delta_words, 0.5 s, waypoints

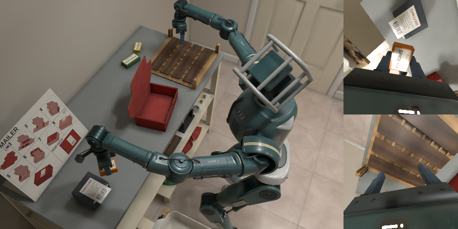R 43 1213 1522, -1 100 0, 24 0 -97, 91. L -261 1132 618, 1 100 -2, -32 2 95, 49. Base. Camera 1365, 0 79 61, 100 0 0

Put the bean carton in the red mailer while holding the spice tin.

R right 0 L right 0 tipaway 0 close 8 B461411638
